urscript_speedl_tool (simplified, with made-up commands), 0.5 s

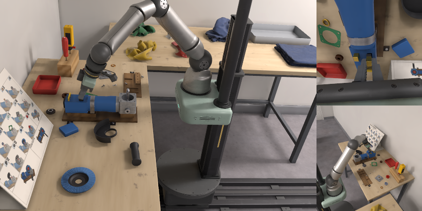R -261 734 1149, -39 92 10, 6 14 -99, 11. Camera 847, 5 55 83, 100 -8 0

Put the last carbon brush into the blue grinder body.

speedl(in_tool([0.002, 0.002, 0.005, -0.20, 0.21, 0.05]), a=5)
rq_move(253)
